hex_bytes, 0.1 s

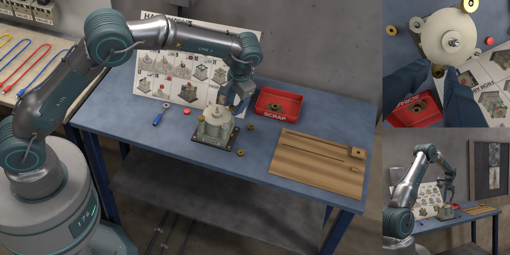R 118 935 942, -11 98 17, -52 -21 83, 29. Base. Camera 1055, -1 75 67, 100 1 0

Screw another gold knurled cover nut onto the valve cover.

8227FF7FD809895548AE9800800800
